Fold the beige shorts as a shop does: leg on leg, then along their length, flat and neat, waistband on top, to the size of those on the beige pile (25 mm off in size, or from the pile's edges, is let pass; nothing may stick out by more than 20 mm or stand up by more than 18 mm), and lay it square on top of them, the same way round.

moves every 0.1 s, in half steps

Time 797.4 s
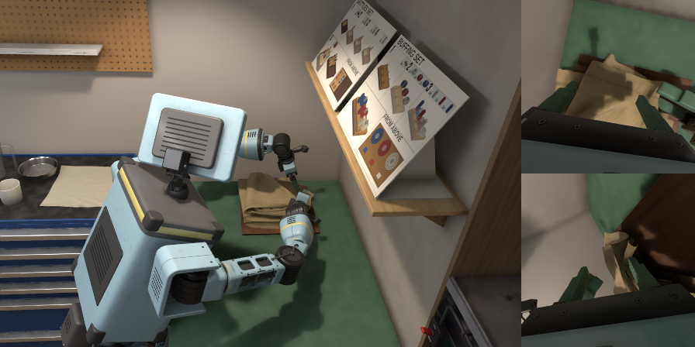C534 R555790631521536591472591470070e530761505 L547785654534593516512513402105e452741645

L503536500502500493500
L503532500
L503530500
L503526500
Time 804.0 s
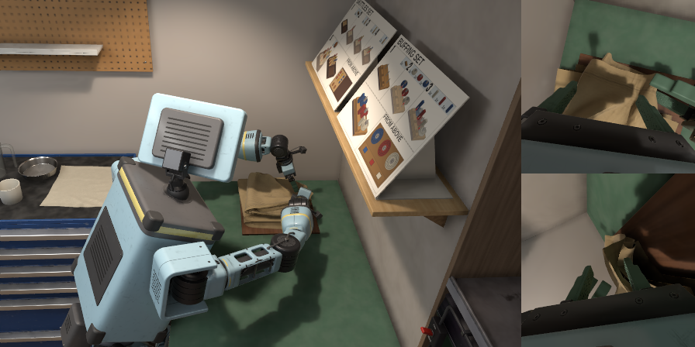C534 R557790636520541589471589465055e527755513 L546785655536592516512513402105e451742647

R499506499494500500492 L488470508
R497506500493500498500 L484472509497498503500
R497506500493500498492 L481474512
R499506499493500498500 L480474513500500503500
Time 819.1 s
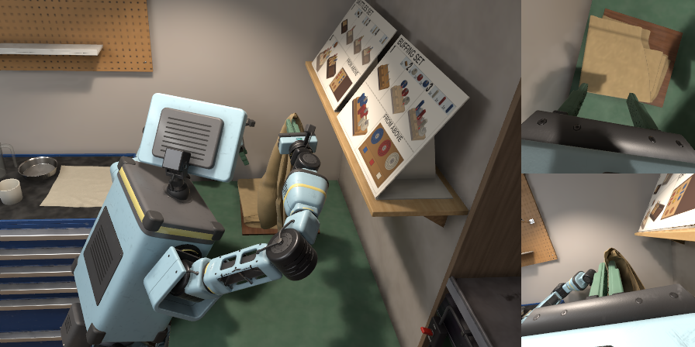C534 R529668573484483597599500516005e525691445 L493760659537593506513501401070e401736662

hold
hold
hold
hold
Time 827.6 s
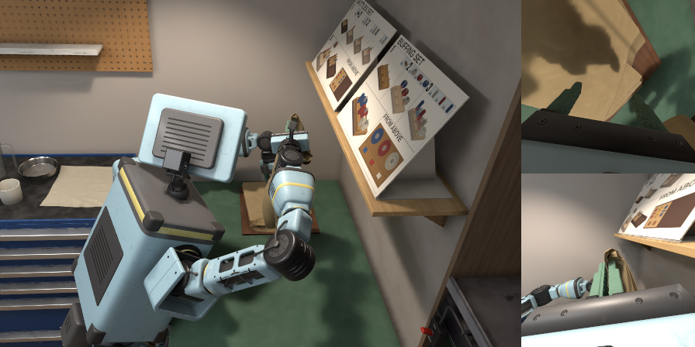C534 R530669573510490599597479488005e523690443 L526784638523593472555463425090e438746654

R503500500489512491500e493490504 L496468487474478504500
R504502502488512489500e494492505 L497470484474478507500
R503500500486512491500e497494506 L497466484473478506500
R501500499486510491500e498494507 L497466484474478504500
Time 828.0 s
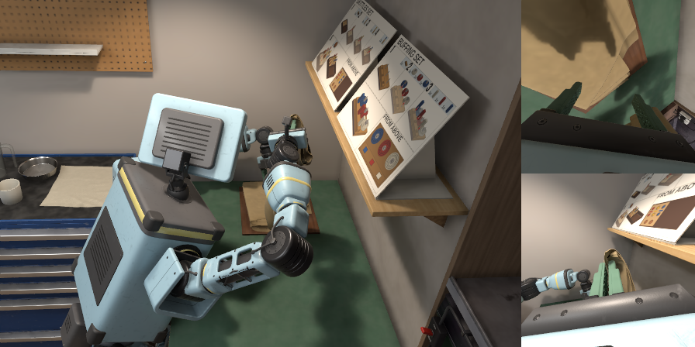C534 R531670573519498598594471482005e521688444 L525777635525587458568453444090e437745654

R500502500485508492500e498494507 L495466486474476504500
R503500500483508491500e498494510 L497464484473476506500
R503500500482506492500e501498513 L495464483471476507500
R501502499482504492500e506502516 L495464483471476504500
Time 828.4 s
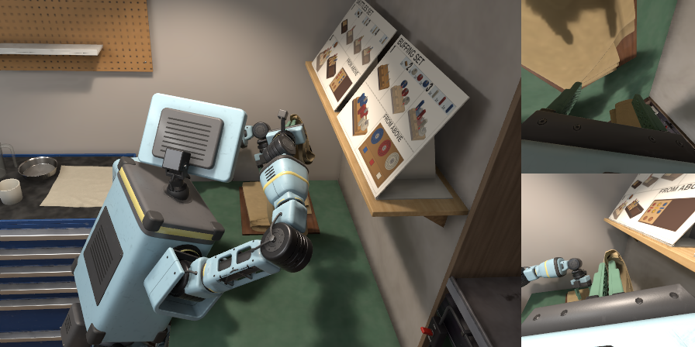C534 R531670573524510597591463481005e521687446 L525769631530579446578447467090e434745655

R501502499479502492500e509504519 L495464483471476504500
R501500501479500492500e510504523 L495462486473476506500
R501502501479500492500e513506526 L494464484473476506500
R501502499479498492500e511506527 L494464487471476504500
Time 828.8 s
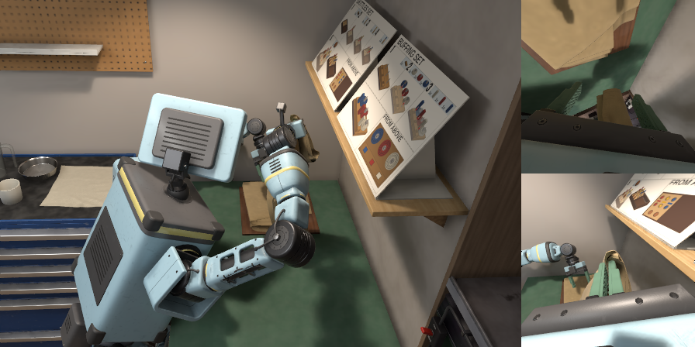C534 R531671573526524594589456487005e524688451 L523761628539568437584446494090e429746657

R500502500479496492500e511508530 L494464487471476504500
R500500500479494492500e511508533 L494464487473476506500
R500500500478494493500e511508536 L494462487473476506500
R500502500478492493500e511508536 L492464488471478504500
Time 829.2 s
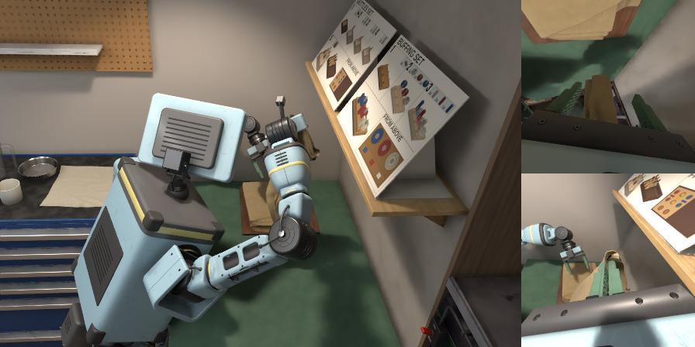C534 R531671573523538590587450498005e526690457 L522752625548556433585452521090e424746659

R500502500480490493500e510508537 L491466490471478504500
R500500500480490493500e505506536 L490468492473478506500
R501502499479488495500 L490468492476478506500
R499500499480486493500 L490468492476478503500
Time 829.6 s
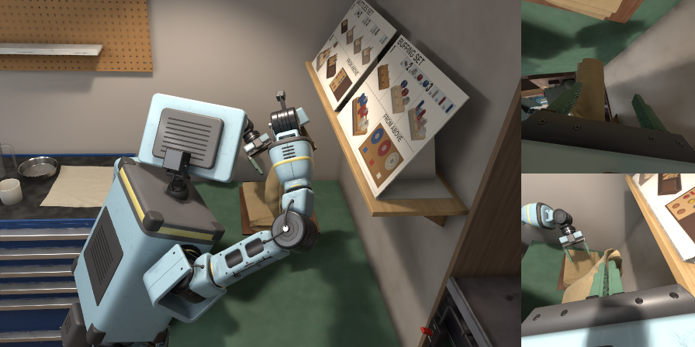C534 R532672573518551584584447513005e527691465 L520745623558545432581462544090e417747660

R499502499482486495500 L490468492476480503500
R500502500485486495500 L490470495477480505500
R500500500485486495500 L490472495477480505500
R501500499485486495500 L489472497479482503500
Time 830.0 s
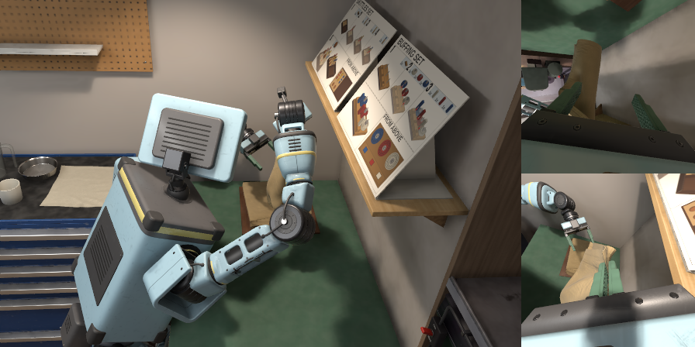C534 R532673573511560579580447529005e526689470 L518739622567535434574473562090e410746661

R499500499485486495500 L490472498479484503500e467488503
R499500499487486495500 L490474498480484505500
R500500500489484497500 L490476498481484503500
R500500500489486497500 L492478497483484502500
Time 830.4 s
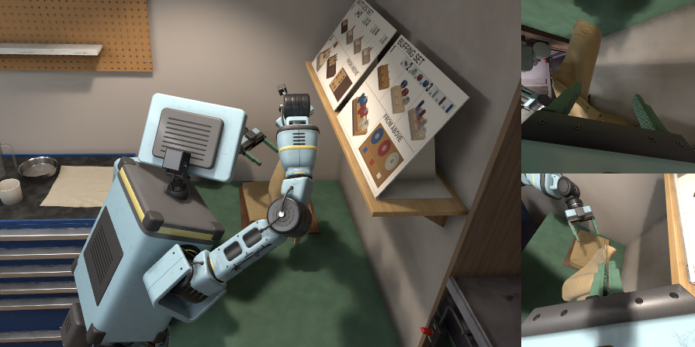C534 R531673573505568573574448543005e525688476 L516733622574527439566486574090e404744662

R500500500489486497500 L493480498484486503500
R499500499490486495500 L492480500484486503500
R499500499492486497500 L492482500486488502500
R499498499493488498500 L493484498487490501500
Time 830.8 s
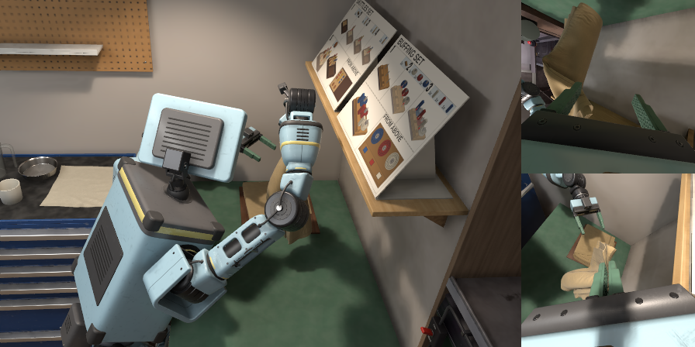C534 R531673573499573568568450554005e523687481 L515729622580522444558496581090e399742662

L497490500493494501500
hold
L500500500
hold
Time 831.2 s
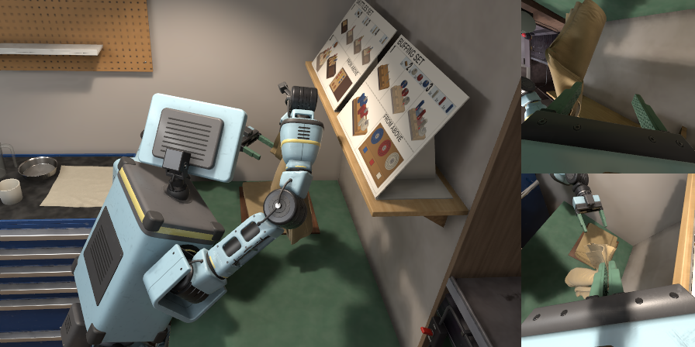C534 R531673573497574567566451557005e522687482 L514727622581521446556499583090e398742662

hold
hold
hold
hold
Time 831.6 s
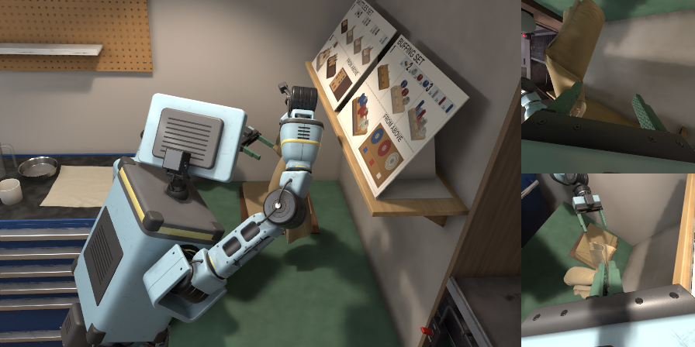C534 R531673573497574567566451557005e522687482 L514727622581521446556499583090e398742662

hold
hold
hold
hold
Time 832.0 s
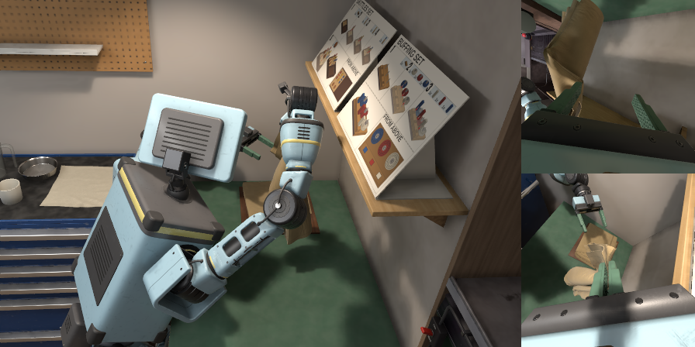C534 R531673573497574567566451557005e522687482 L514727622581521446556499583090e398742662

hold
hold
hold
hold
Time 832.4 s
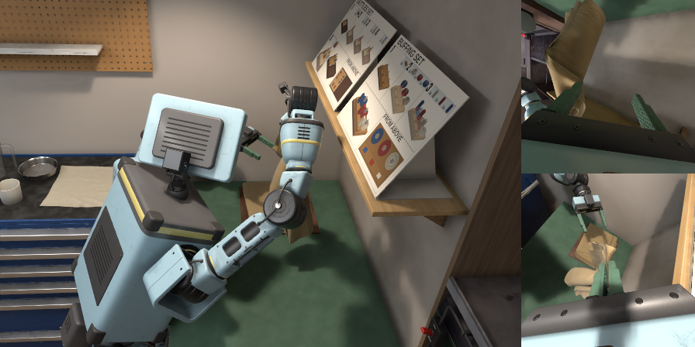C534 R531673573497574567566451557005e522687482 L514727622581521446556499583090e398742662

hold
hold
hold
hold
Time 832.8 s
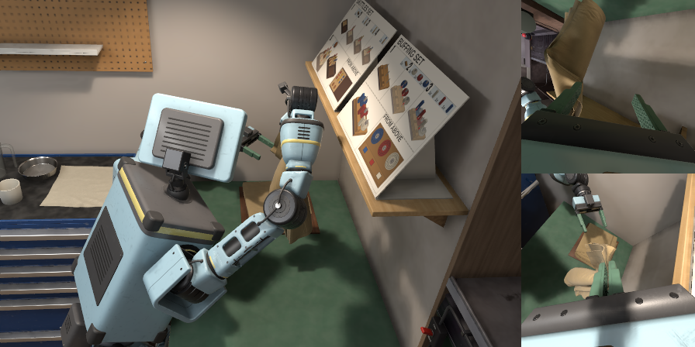C534 R531673573497574567566451557005e522687482 L514727622581521446556499583090e398742662

hold
hold
hold
hold
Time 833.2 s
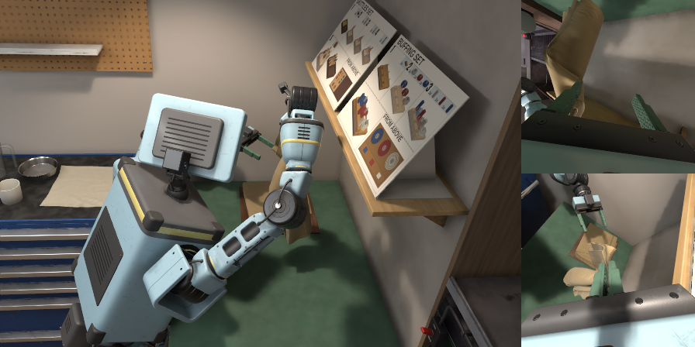C534 R531673573497574567566451557005e522687482 L514727622581521446556499583090e398742662

hold
hold
hold
hold
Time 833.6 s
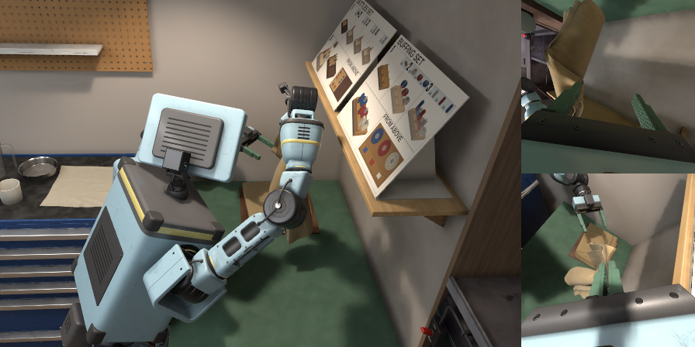C534 R531673573497574567566451557005e522687482 L514727622581521446556499583090e398742662

hold
hold
hold
hold
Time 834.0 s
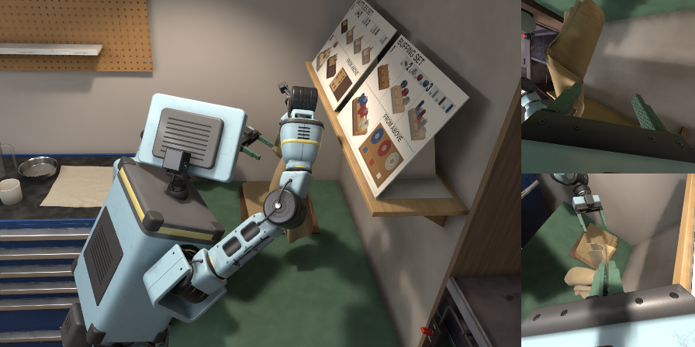C534 R531673573497574567566451557005e522687482 L514727622581521446556499583090e398742662

hold
hold
hold
hold
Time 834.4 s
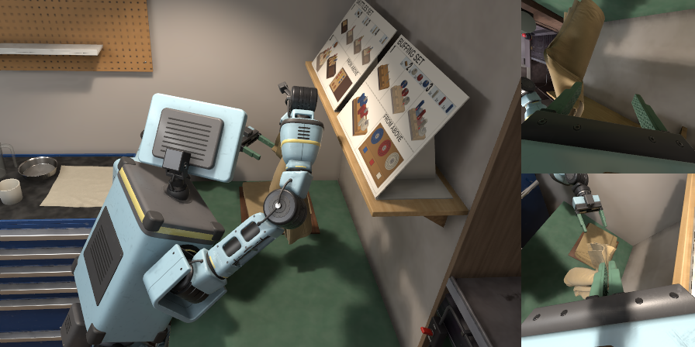C534 R531673573497574567566451557005e522687482 L514727622581521446556499583090e398742662

hold
hold
L499500499499500501460
L497496494500500500460
